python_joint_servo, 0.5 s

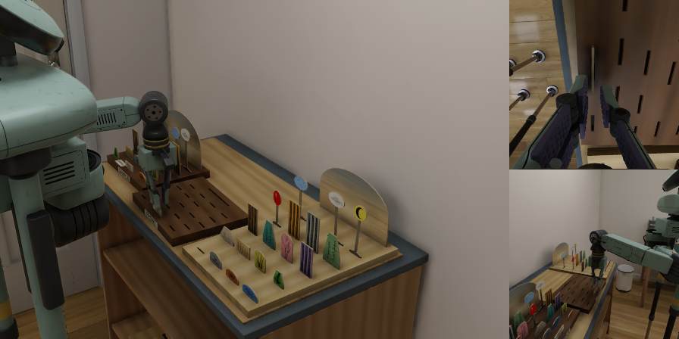R joints -94 95 77 128 78 97 67, 546 179 82, 0 0 -100, 98 -22 0, 14. Torso joints 618. Base. Camera -196 -957 784, 62 66 -42, 73 -68 1
arm.servo_j([-1.638, 1.663, 1.342, 2.238, 1.358, 1.690, 1.165])
arm.gripper.move(0.014)
torso.move(0.618)
base.move(0.000, 0.000, 0.000)

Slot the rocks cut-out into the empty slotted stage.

arm.servo_j([-1.441, 1.739, 1.289, 2.392, 1.248, 1.635, 0.782])
